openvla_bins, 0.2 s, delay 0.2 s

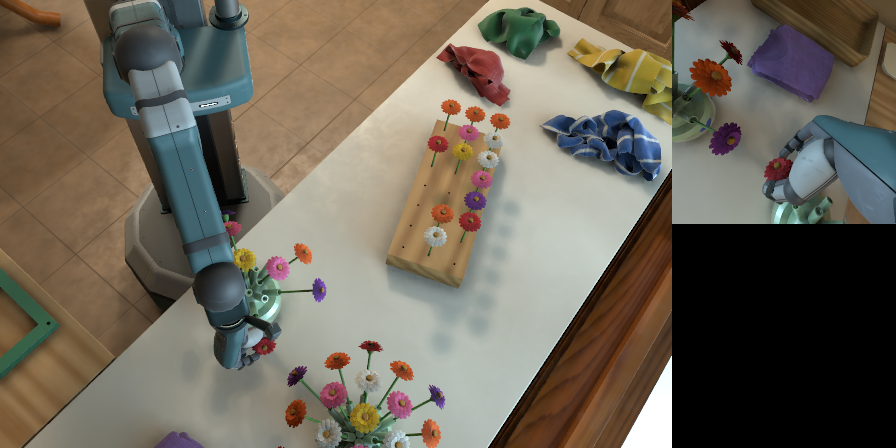R -131 219 1075, 48 16 86, -62 75 21, 24, tips 15 19 124, 15 72 125, 6 44 67. Base. Camera 1177, 3 -50 -87

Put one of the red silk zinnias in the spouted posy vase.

129 130 125 128 128 128 101 128 122 128 128 135 128 128 128 130 128 128 128
